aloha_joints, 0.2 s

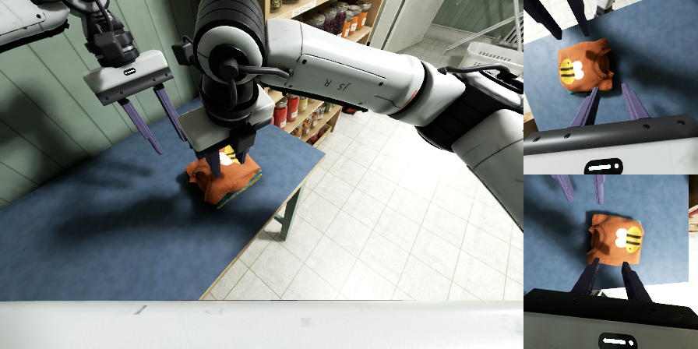R joints 83 7 -73 104 -106 99 55, 405 69 150, 21 16 -97, 61 -80 0, 49. L joints 99 44 -93 86 -68 94 -96, 469 206 150, -19 -19 -96, -65 76 -2, 48. Torso joints 319. Base. Head 0 54. Camera 143 0 478, 58 0 -81, 0 -100 0
[1.724, 0.771, -1.622, 1.509, -1.190, 1.642, -1.680, 0.38, 1.454, 0.122, -1.279, 1.810, -1.845, 1.720, 0.964, 0.39, 0.319, 0.000, 0.000, 0.000, -0.002, 0.950]

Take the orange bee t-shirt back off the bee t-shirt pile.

[1.711, 0.740, -1.622, 1.466, -1.189, 1.642, -1.697, 0.38, 1.448, 0.091, -1.297, 1.858, -1.866, 1.719, 1.017, 0.39, 0.319, 0.000, 0.000, 0.000, -0.001, 0.950]
